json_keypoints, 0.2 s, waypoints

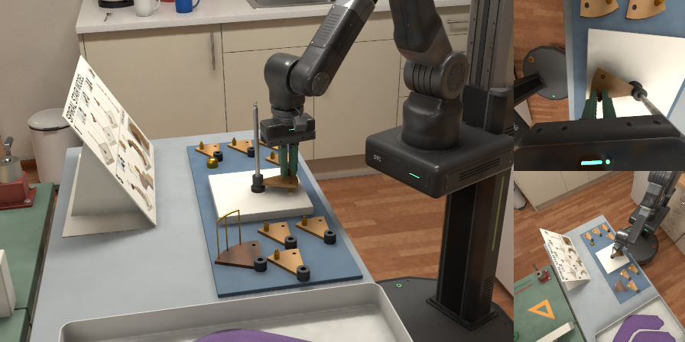R 503 -10 926, -1 0 -100, 97 -24 -1, 10. Base. Camera 1287 1057 1572, -49 -75 -44, -83 56 -3
{"arm": {"points": [503.2, -10.3, 1046.2, 488.2, -6.8, 926.2, 516.9, -13.9, 926.1]}, "base": [0.0, 0.0, 0.000]}

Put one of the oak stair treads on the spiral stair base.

{"arm": {"points": [502.8, -10.4, 1042.0, 492.7, -8.0, 922.0, 512.2, -12.8, 922.0]}, "base": [-0.1, -0.2, 0.000]}
